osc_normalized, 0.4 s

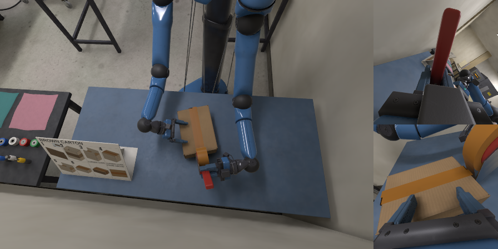R 550 131 123, -38 76 -53, 89 45 0, 94. L 700 312 204, 60 -80 0, -62 -46 64, 26. Base. Camera 782 331 1067, -28 -21 -94, -47 88 -6

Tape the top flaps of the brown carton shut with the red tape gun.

[0.000, 0.000, 0.000, 0.000, 0.000, 0.000, -1.00, 0.067, 0.083, 0.004, -0.035, 0.043, 0.015, 0.99, 0.000, 0.000, 0.000]
